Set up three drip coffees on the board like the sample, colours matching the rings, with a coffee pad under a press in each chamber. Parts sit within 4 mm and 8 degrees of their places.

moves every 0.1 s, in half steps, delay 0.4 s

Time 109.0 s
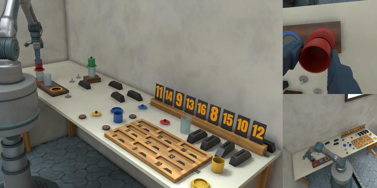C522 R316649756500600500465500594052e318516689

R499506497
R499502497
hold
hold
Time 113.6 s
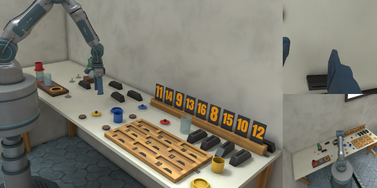C522 R438664662496599511465489593074e388519642

R567528447
R550536460501502498500
R527536477
R509528492501500498500
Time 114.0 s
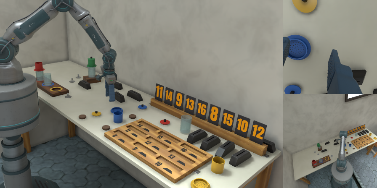C522 R457668648495599512465487593074e399528633

R500514500
hold
hold
hold
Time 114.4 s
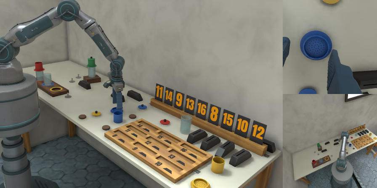C522 R466675640495599513466486593074e406539628

hold
hold
R495496503
R494496504
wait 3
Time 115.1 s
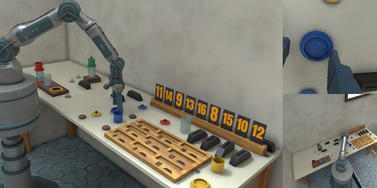C522 R466677640495599513466486593074e407540628

R496506501
R493514502
R495518503
R497518501
R496516499
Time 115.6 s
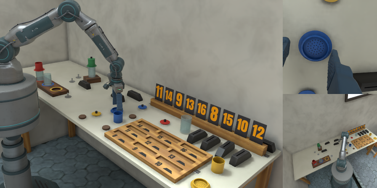C522 R466677641495599513466486593074e407540628

R496510499
R497502501
hold
hold
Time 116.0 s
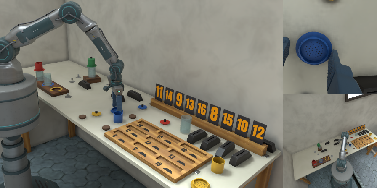C522 R466681641495599513466486593074e409542628

hold
R498496499500500500482
hold
hold
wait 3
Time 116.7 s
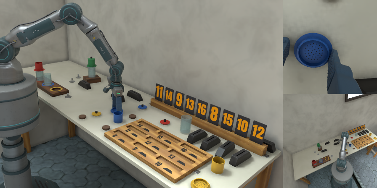C522 R465682641495599513466486593074e409544628

hold
hold
R497498501500500500497
hold
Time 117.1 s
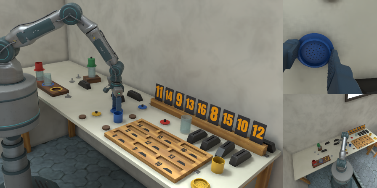C522 R465682641495599513466486593058e409544628

hold
R498486499
R496472501
R492452504
R484438509
R467428523
R446426537
R428436552
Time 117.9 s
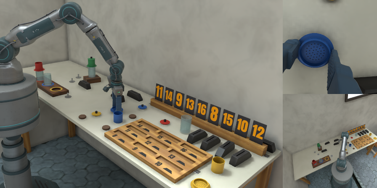C522 R466680641495599513466486593058e408542628

R417452559
R411470563
R407480564
R406484566
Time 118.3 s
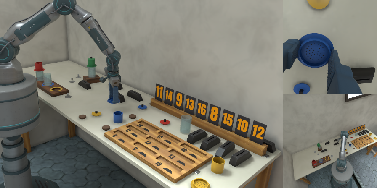C522 R459666645495599513466486593058e400530631

R406486566
R407486564
R407486564
R409486564
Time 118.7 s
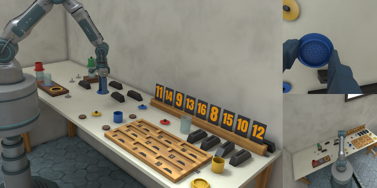C522 R441659659496599513466487593058e388518638

R408488566
R408488566502500501500
R407486564
R407486564
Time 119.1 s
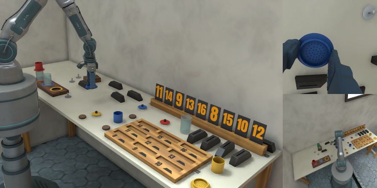C522 R422656672496599512466487593058e378512645

R408486566
R408486566
R409486565
R409486565
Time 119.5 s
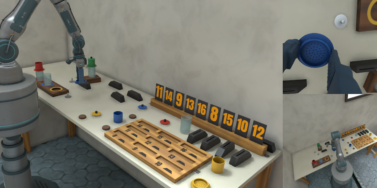C522 R402654686496599512466487593058e366507653

R409486565
R409486565
R409486565
R408486566
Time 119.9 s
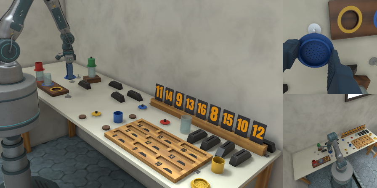C522 R383652700496599512466487593058e355504659

R408486566
R408486566
R412490563
R423504554
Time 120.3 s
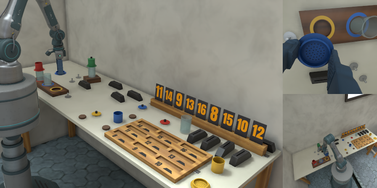C522 R364650714496599512466487593058e343503665

R440518541
R466526525
R488526511
R497516501
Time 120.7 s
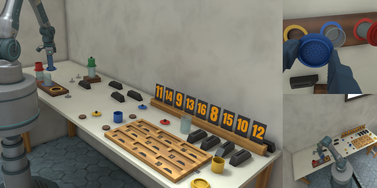C522 R347648726496599512466487593058e333503670

hold
hold
hold
hold
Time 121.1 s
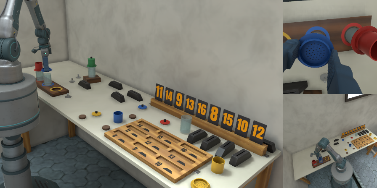C522 R336653734496599512466487593058e330507677

hold
R501498496
R502498494
R502498494
hold
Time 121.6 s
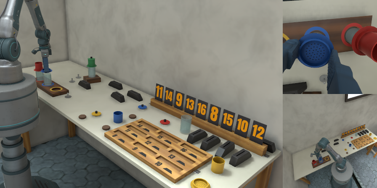C522 R336654734496599513466486593058e330508678

hold
R500504500
R497514501
R498518499
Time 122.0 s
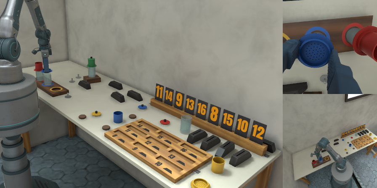C522 R336654734496599513466486593058e330508678

R499518497
R501512498
R501506498
R499502497
hold
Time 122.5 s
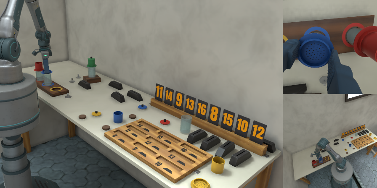C522 R336656734495599513466487593058e330509680

R499498497
hold
R501498498500500500511
hold
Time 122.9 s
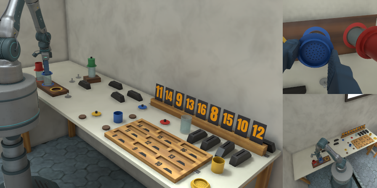C522 R336659735496599513466486593058e331511682

hold
hold
R499496497
hold
hold
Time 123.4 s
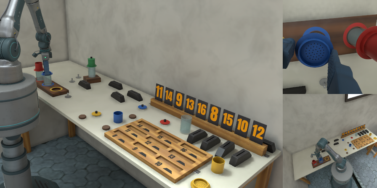C522 R336659735495599513466487593066e331511682

hold
R498476499
R501456498
R518446483500502500500
R540454461500504500500
R564474441500506500500
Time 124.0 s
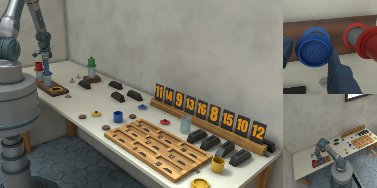C522 R336659735495599512466487593069e331511682

R577494428498506499500
R584506423496508499500
R586510421496508499500
R584510422497508497500
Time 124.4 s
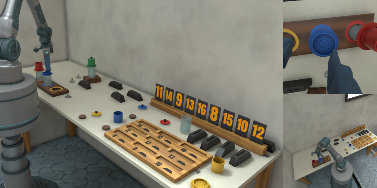C522 R342649730496599513467486594069e331505673

R583510421497508497500
R584510420497506497500
R585510419497506497500
R586510421497508497500
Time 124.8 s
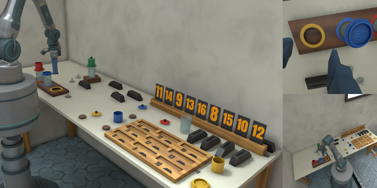C522 R359650714496599512473488595069e340503666

R585512420497508497500
R585512421496508497500
R584510420496508497500
R585510421496506497500
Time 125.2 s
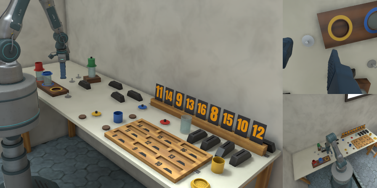C522 R377653698497599510477489597069e350503660

R585512422496506497500
R585512422496508499500
R584512421494508499500
R584510422494508497500
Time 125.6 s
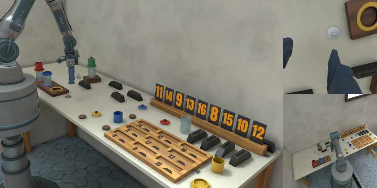C522 R395655681498600509483491598069e361504653

R583510423496508498500
R584510422496508498500
R585510423496506498500
R584510424496506498500
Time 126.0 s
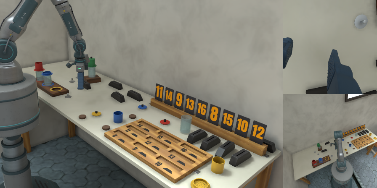C522 R413658665498600507488493599069e372508645

R583510423496508498500
R582510422496508498500
R583510423496508498500
R584510424496506498500
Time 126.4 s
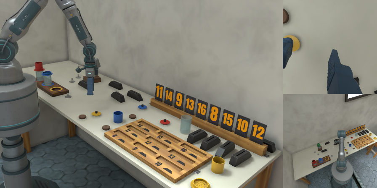C522 R431660648499600506493494600069e382513636

R583510425496506498500
R582510424496508498500
R580510427496508498500
R571510436496506498500
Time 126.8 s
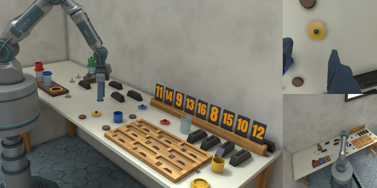C522 R449663632499600504499496600069e392520627

R556510448496506498500
R537512466496506498500
R519514481498506498500
R506510494
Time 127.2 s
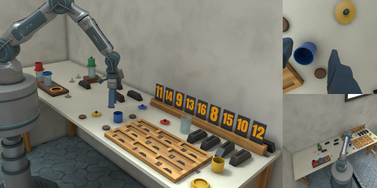C522 R466665616500600502504498600069e400529619

hold
hold
hold
hold
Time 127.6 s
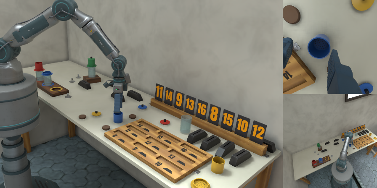C522 R474668609500600501508499600069e405537615

hold
R496496502
hold
R496496502
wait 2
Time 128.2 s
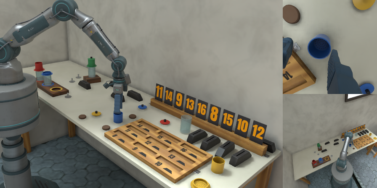C522 R474669609500600500508500600069e405537615

hold
R496504502
R494516502
R494534502
R498546502
R498544502
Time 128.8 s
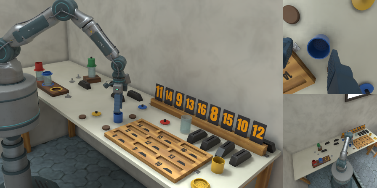C522 R473669609500600500508500600069e405537615

R498530500
R496514500
hold
hold
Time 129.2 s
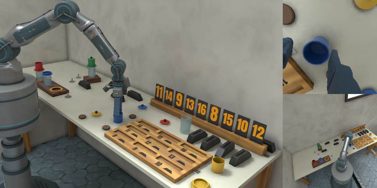C522 R473676610500600500508500600069e408541615

hold
R498496500500500500480
hold
hold
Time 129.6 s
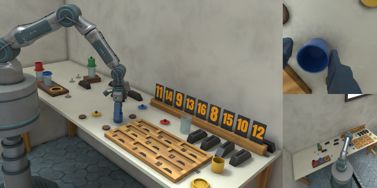C522 R473680610500600500508500600069e409544615

hold
hold
hold
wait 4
R498498500500500500497
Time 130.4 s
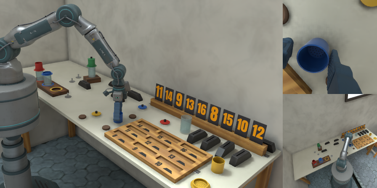C522 R473680610500600500508500600063e409544615

R498498500500500500497
R498498500500500500497
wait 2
R496486500
R496472500
R494452504
R487438511
R468426527
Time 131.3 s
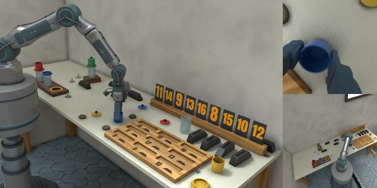C522 R473680610500600500508500600052e410544615

R451424542
R434436559
R425454568
R419468572
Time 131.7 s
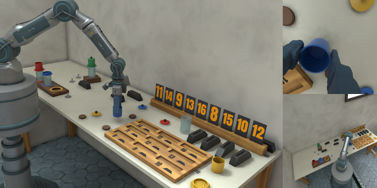C522 R471670611500600500508500600052e406538616

R417478573
R415484575
R416486577
R416486577
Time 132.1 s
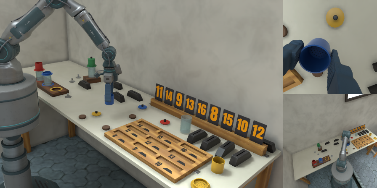C522 R458658624501600500508500600052e395523622

R415486575
R417486575
R418486575
R416486577
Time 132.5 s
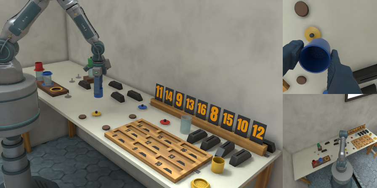C522 R440655640501600500508500600052e385514631

R416486577
R418486577
R418486575
R416488575
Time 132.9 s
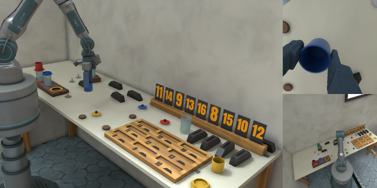C522 R423652656501600500508500600052e375508639

R416488577
R418486577
R418486577
R417486575
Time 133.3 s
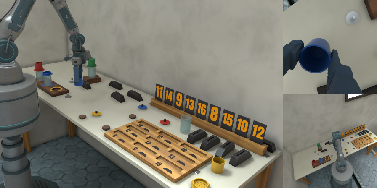C522 R405650672501600499508501600052e364504647

R418486577
R418486576
R415488575
R415488575
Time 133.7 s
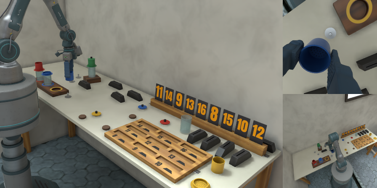C522 R390648686501600499508501600052e354501654

R418486577
R418486577
R418486576
R417488575
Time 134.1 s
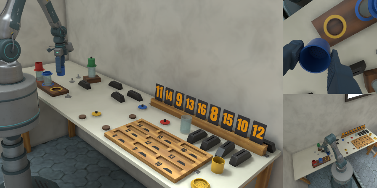C522 R370645704501600499508501600052e344501660

R419492574
R431506563
R448518548
R470526528
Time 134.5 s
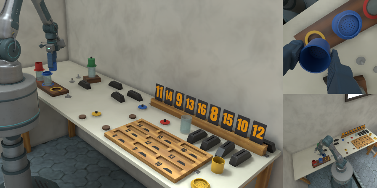C522 R353643721501600499508501600052e335502666

R489526513
R496516500
hold
hold
